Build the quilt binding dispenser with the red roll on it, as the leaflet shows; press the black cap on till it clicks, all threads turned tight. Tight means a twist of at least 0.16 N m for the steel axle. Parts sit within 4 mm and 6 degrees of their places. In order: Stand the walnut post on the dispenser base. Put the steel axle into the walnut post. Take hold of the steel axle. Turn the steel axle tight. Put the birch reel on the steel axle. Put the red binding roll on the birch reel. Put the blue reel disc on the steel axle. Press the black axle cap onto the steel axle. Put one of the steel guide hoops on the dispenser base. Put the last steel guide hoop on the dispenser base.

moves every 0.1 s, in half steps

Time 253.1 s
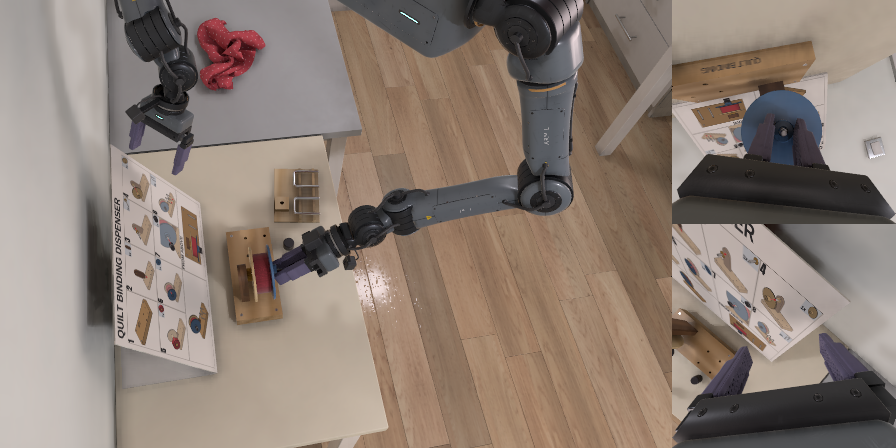C560 R432770438472591469413489547094e413670515 L496800389415541466518461410028e621734410

hold
hold
hold
hold
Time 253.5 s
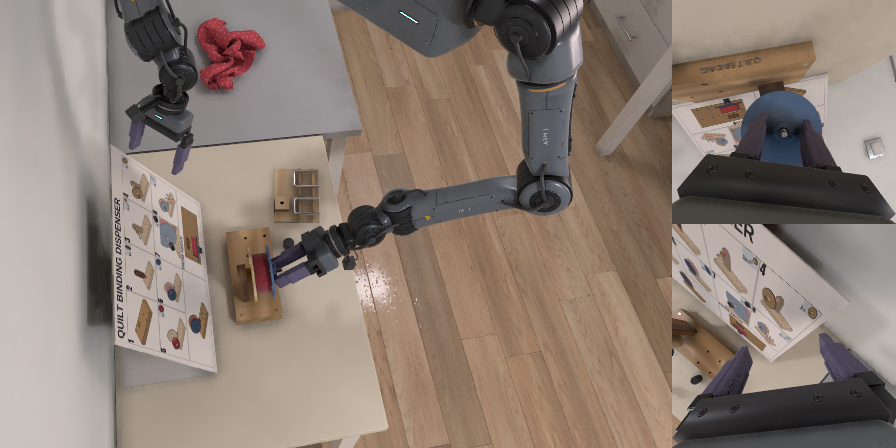C560 R432770438472591469413489547094e413670515 L496800389415541466518462409046e620734410

hold
L517500508504502496500
L535498515508504488500
L541496526512504481500
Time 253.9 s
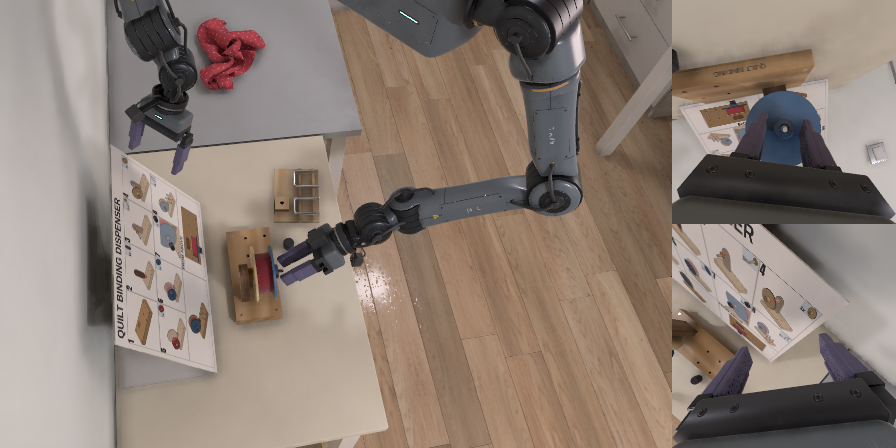C560 R432770438472591469413489547094e413670515 L501800391418547469514464408046e624732409

L532492539517506475500
L517494553520506472500
L507502558520506469497
L502512561520506469500
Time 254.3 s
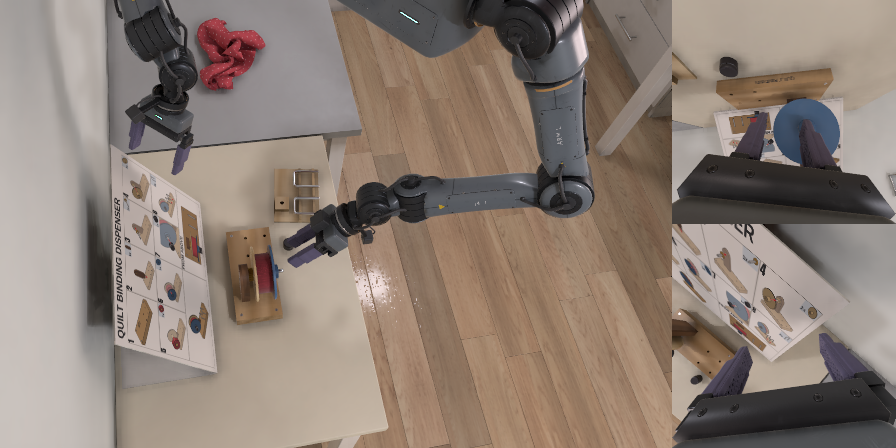C560 R432770438472591469413489547094e413670515 L504799403429568481504476403046e628730407

L499520558520506469500
L499528555520506469500
L503536551518504471500
L504542544518504471500e459518506
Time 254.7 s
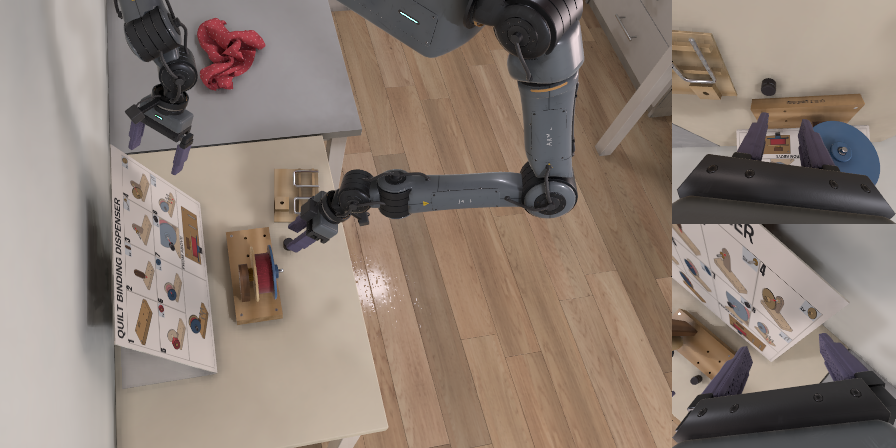C560 R432770438472591469413489547094e413670515 L505806415446584494497490401043e622733408

L505542537517504472500
L501534523513504479500
L501526517511504485500
L502514507
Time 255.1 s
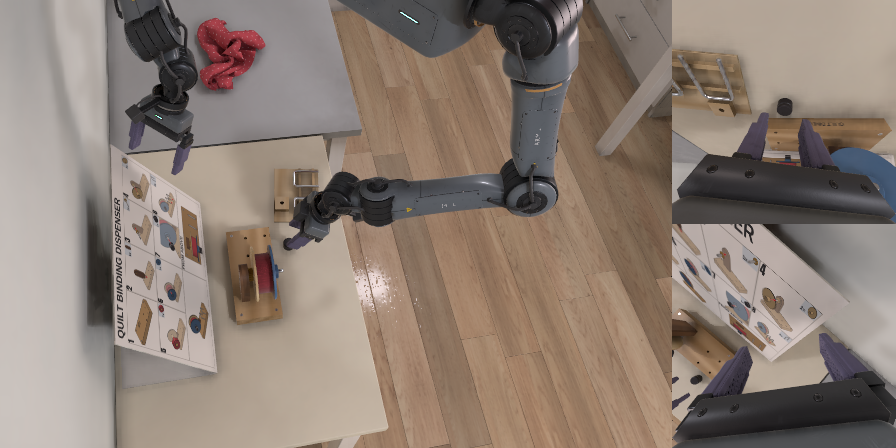C560 R432770438472591469413489547094e413670515 L505813419458591503493500400043e614736410

L499504501
hold
hold
L492514500
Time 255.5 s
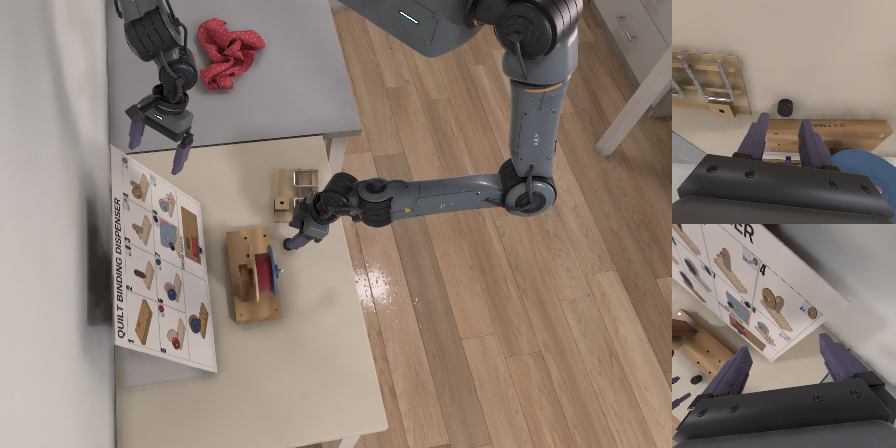C560 R432770438472591469413489547094e413670515 L505813419458591503493500400043e613736411

L486530501
L483536501
L486534501
L487528499
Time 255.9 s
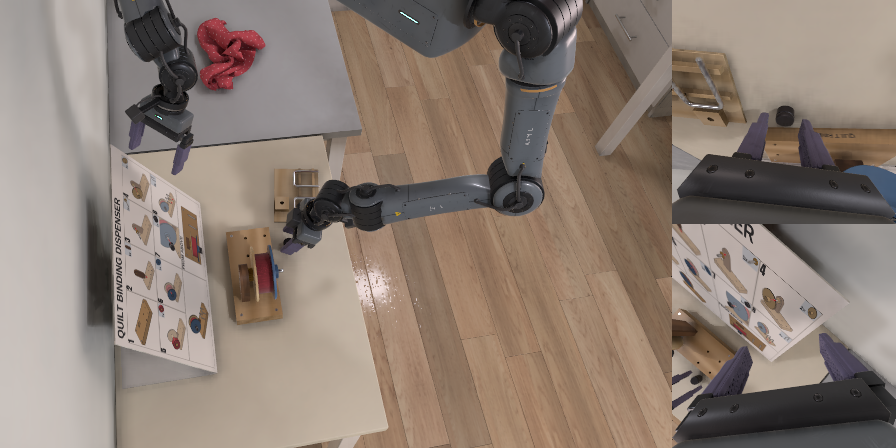C560 R432770438472591469413489547094e413670515 L501821420458591503493500400043e608738412

L492520500
L494510500
hold
L500500500
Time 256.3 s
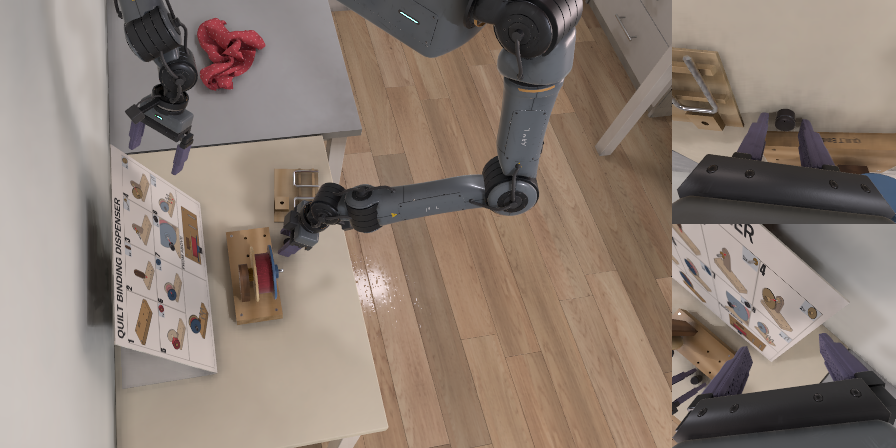C560 R432770438472591469413489547094e413670515 L500823420458591503493500400043e606738412

L500500500499500499460
L500500500499500499460
L500500500500500500460
hold
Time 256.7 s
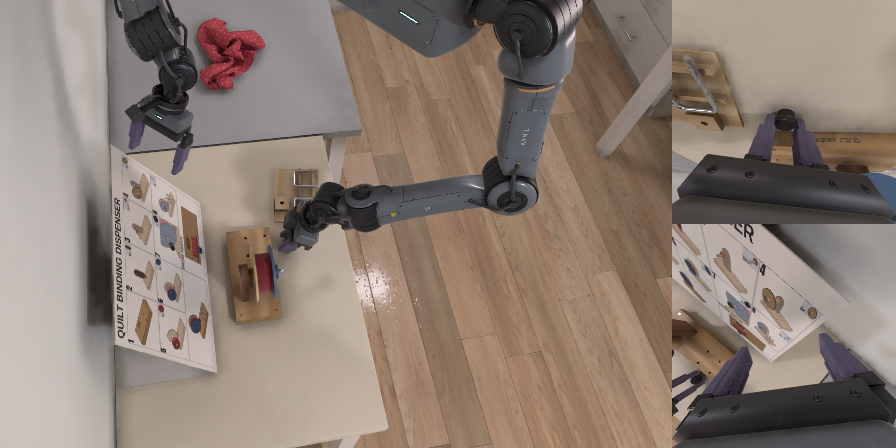C560 R432770438472591469413489547094e413670515 L500823420458591503493500400028e606738412

L501500501500500500472
L500500500
hold
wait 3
L501488496499504504500
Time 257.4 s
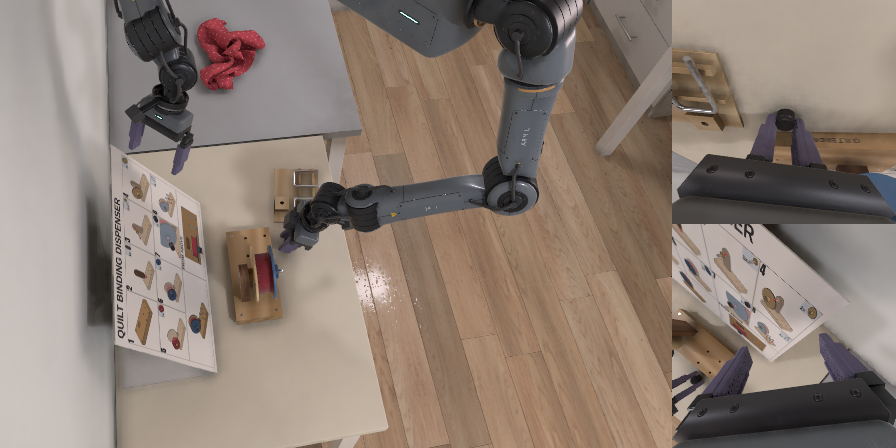C560 R432770438472591469413489547094e413670515 L500823420458591503493500400025e606738412

L502478491498510511500
L504476487495516517500
L502480486493520523500
L501482484492524527500
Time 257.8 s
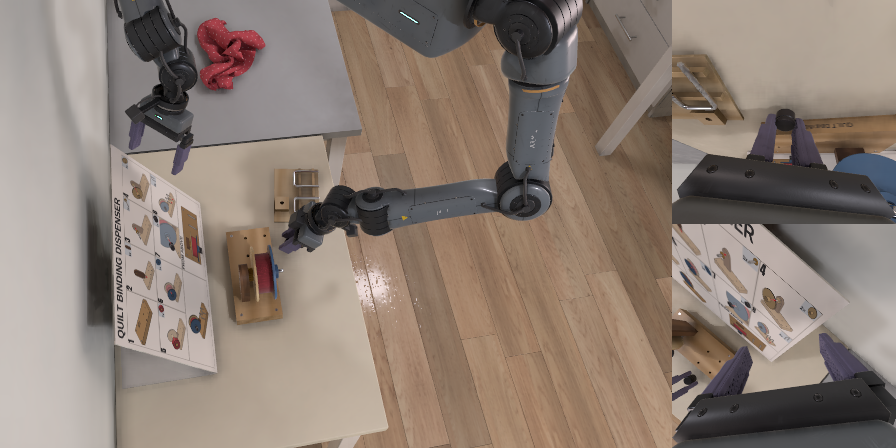C560 R432770438472591469413489547094e413670515 L501818417448585505482495402025e612736408

L501482484490524529500
L502482483490522529500
L503482484490520529500
L503482484487520529500
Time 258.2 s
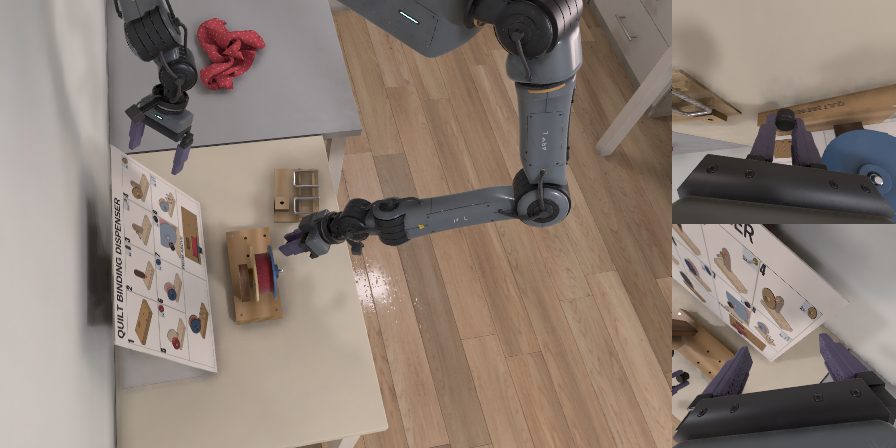C560 R432770438472591469413489547094e413670515 L501814414432573509468482407025e618732403

L503484484485520529500
L503484481485518529500
L503484481486518530500
L503482481485518529500
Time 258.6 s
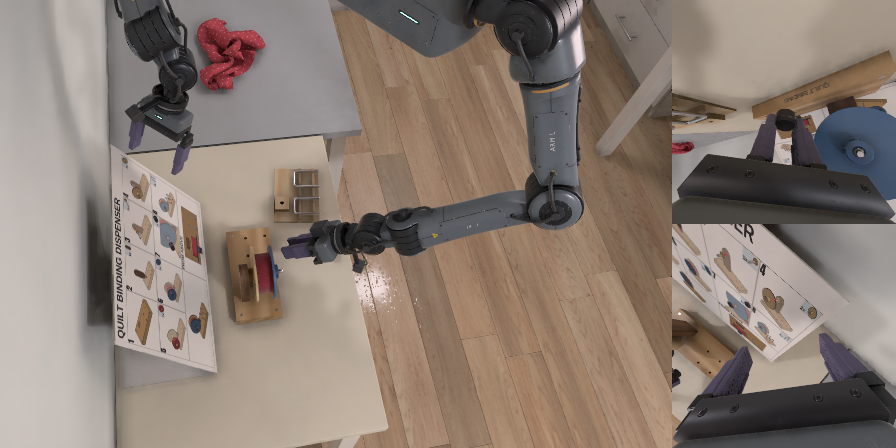C560 R432770438472591469413489547094e413670515 L502811410419557512461463415025e622729400

L503482481483516531500
L505484483483514531500
L506484481482512529500
L503482481480510531500
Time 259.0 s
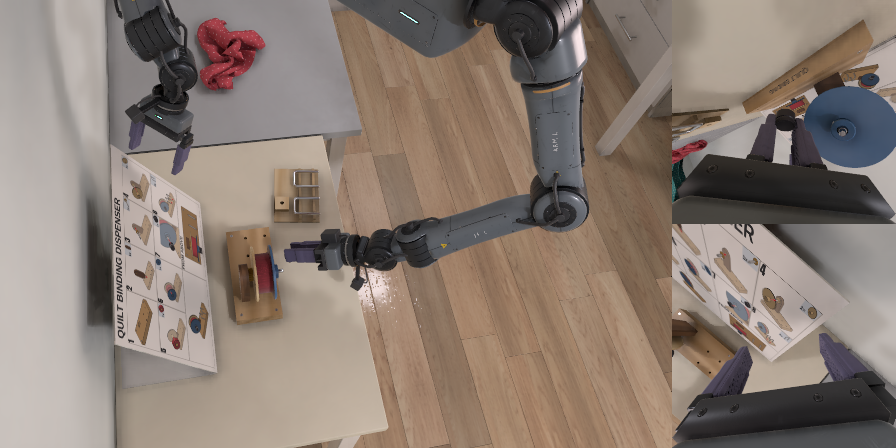C560 R432770438472591469413489547094e413670515 L503807406409540515463444426025e623728398

L503482481482510532500
L505484483480510531500
L506484481480508531500
L506484481480506531500
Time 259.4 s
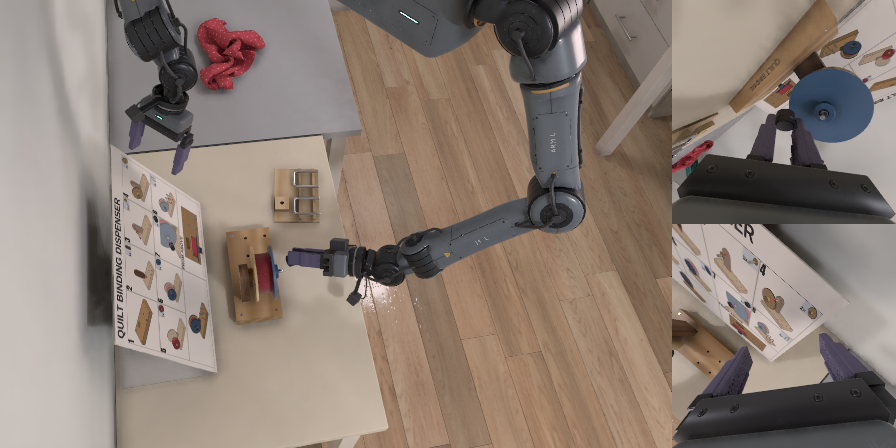C560 R432770438472591469413489547094e413670515 L504803402404520518474426438025e621729398

L505484480480504531500
L505482480479504532500
L503482481479504532500
L502486480482502529500
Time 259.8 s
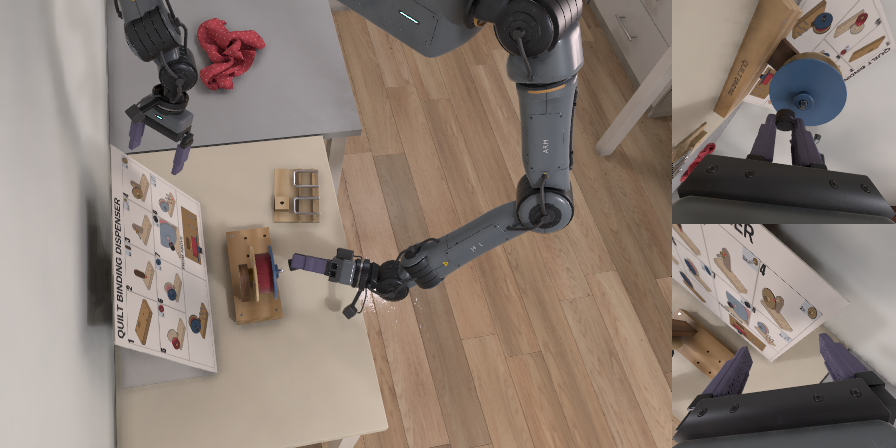C560 R432770438472591469413489547094e413670515 L505799397402499519491413452025e617731399

L500488482483500528500
L498488485486498522500
L495492490489498515500
hold
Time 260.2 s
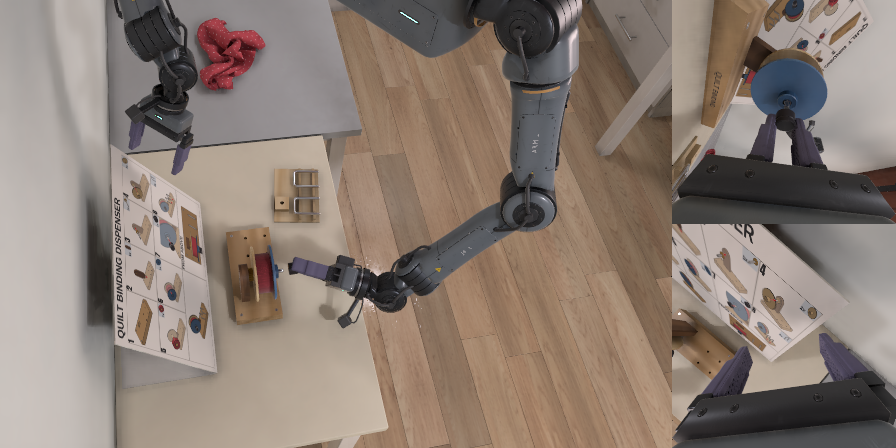C560 R432770438472591469413489547094e413670515 L505797394403485520506408462025e610734401

L499500499
hold
hold
L491498498501500501500
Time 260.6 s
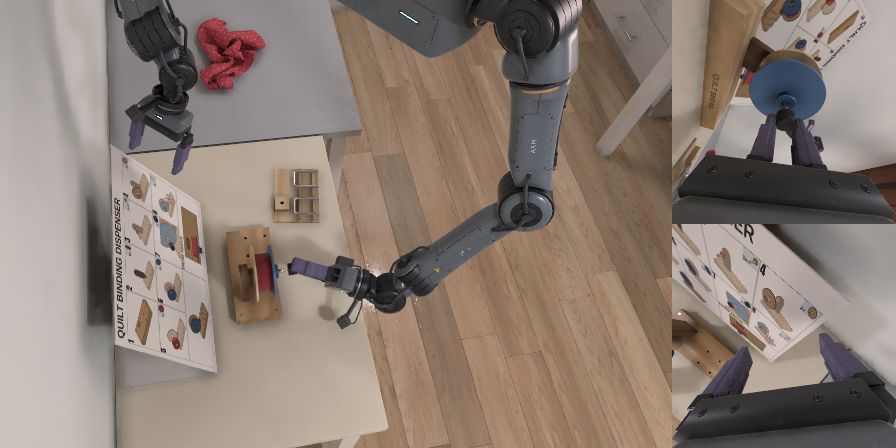C560 R432770438472591469413489547094e413670515 L505797394403485520507408462025e610734401

L483498495
L477500496
L480502495
L481500497
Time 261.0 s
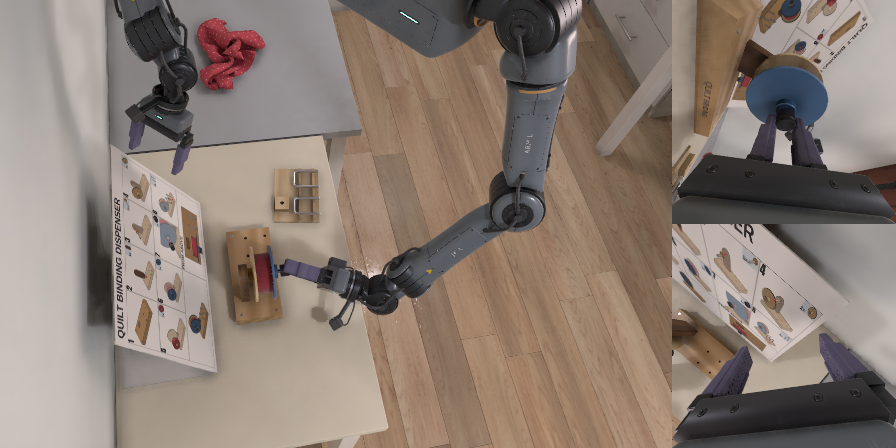C560 R432770438472591469413489547094e413670515 L500797393403484520508408462025e606735401

L483498498
L484498497
L483500495500500500500
L483500495
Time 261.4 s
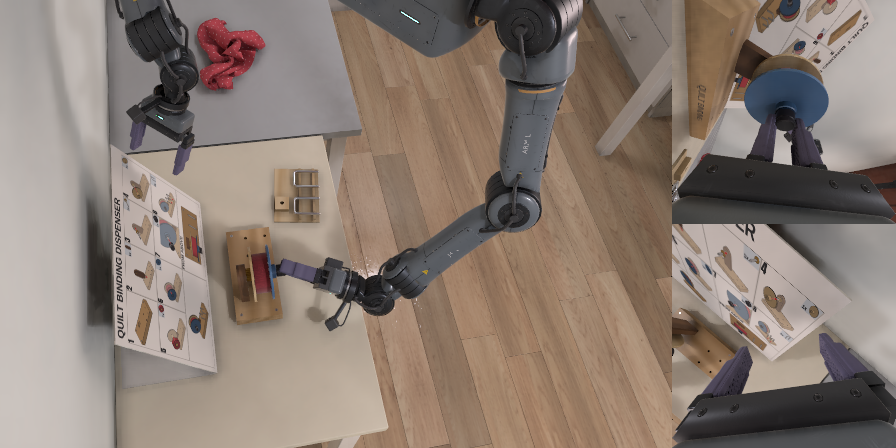C560 R432770438472591469413489547094e413670515 L499796393404483520508408462025e604735401

L484500497
hold
hold
L493502499
L500504500
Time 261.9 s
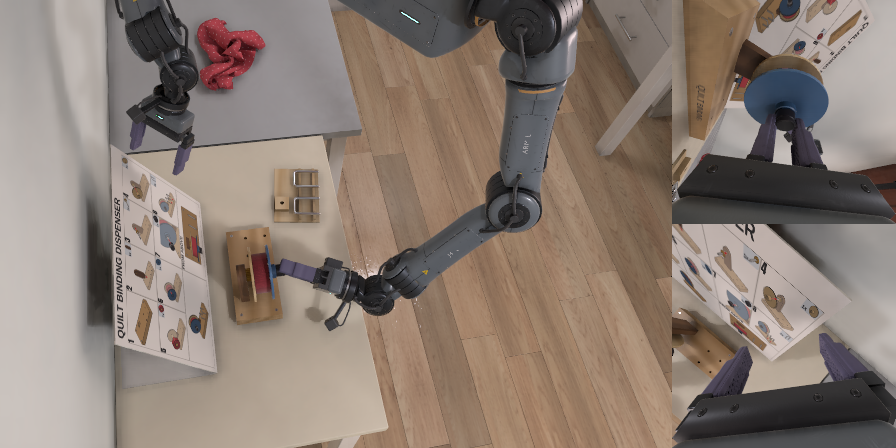C560 R432770438472591469413489547094e413670515 L499796393403483520508408462025e604735401

L506504500
L507504501
L507502501
L509502502
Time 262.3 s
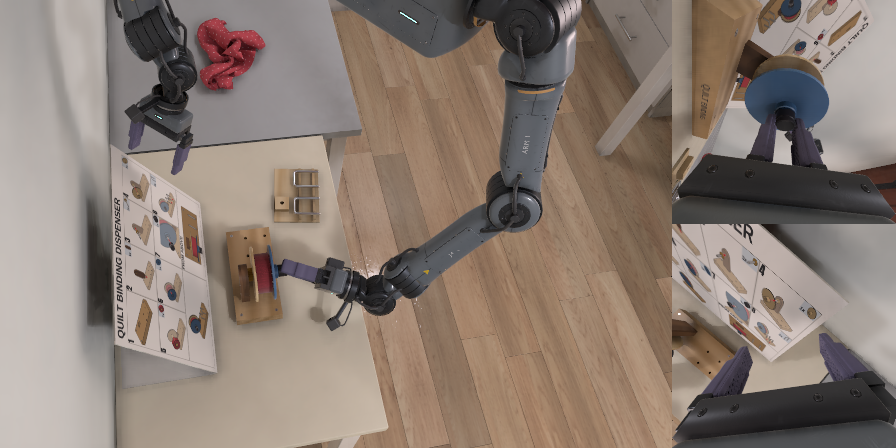C560 R431770438472591469413489547094e413670515 L499797393403483520508408462025e605735401

hold
hold
L507500501501500499517
hold
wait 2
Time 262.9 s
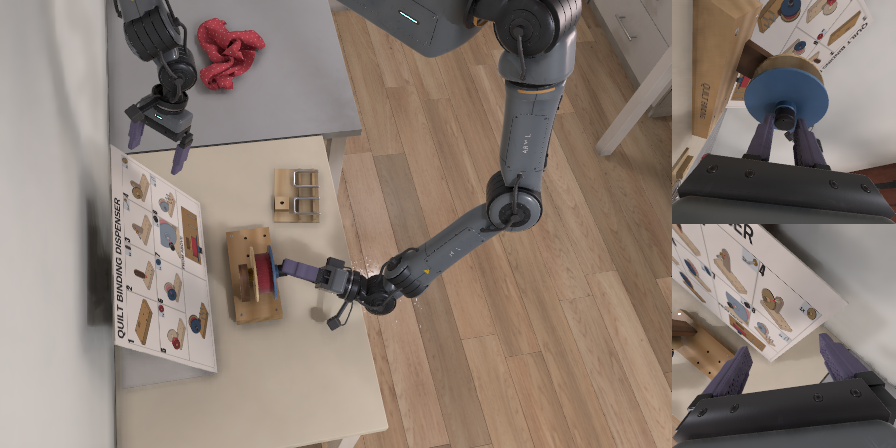C560 R432770438472591469413489547094e413670515 L500797393403483520508408462037e605735401

hold
hold
hold
hold
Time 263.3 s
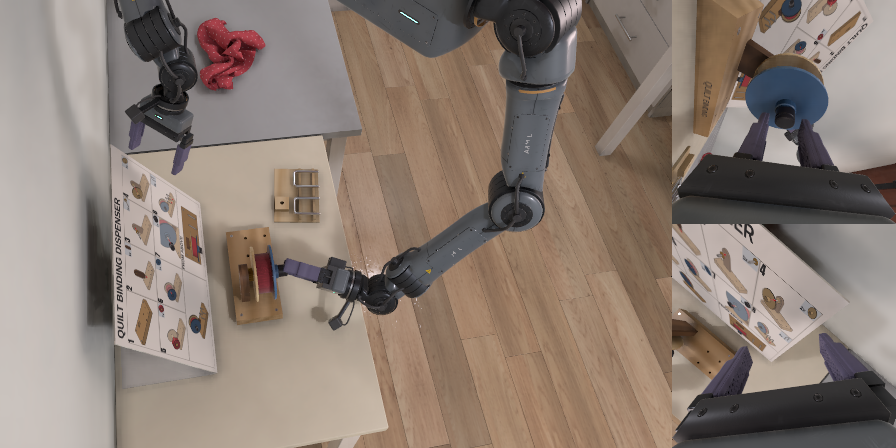C560 R432770438472591469413489547094e413670515 L500797393403484520508408462042e606735401

R517502502500504494500 L510500495498498496500
R536506502501508490500 L518498489498494487500
R554518503502516483500 L523496480497490479500
R564528504502520477470 L524496473496488472500
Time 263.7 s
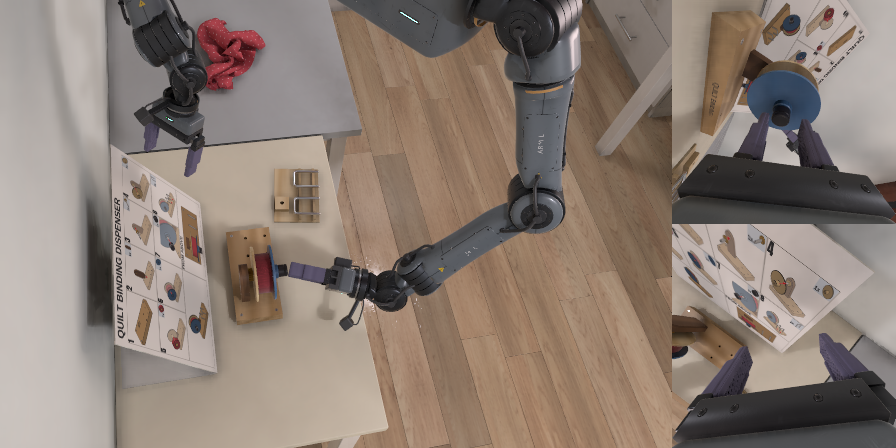C560 R441773439479594472416497555094e413672512 L504797390401495514499407463042e614732399

R565534505501524474500 L523496472494488468500
R567538506503524473500 L522496469494486465500
R568540505506524473500 L521496468497486465500
R568538505507526474500 L521496468497486465500
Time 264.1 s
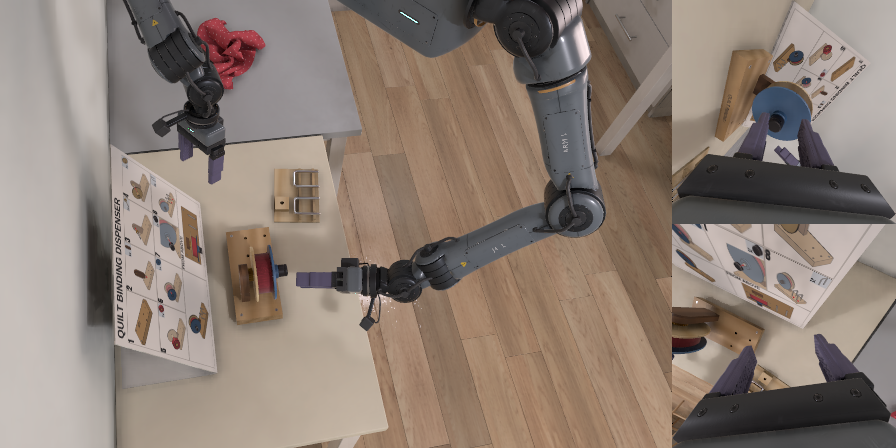C560 R455781440493597478429511570074e415679507 L509796383403522504478409465042e627723393

R567538506507526474500 L521496465494486465500e532460470
R567540506510526474500 L522496466495486466500
R567540506510526474500 L522496466495486466500
R567540506511526475500e514532475 L525496466495486466500
